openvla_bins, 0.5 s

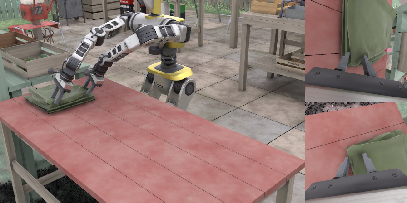R -491 -13 1906, -50 82 29, -53 -55 64, 40. L -349 -68 2018, -54 66 52, -44 -75 49, 39. Base. Camera 1609, -3 -91 -40

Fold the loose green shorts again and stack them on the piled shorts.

140 131 115 113 126 107 93 140 130 115 112 128 107 101 128 128 128
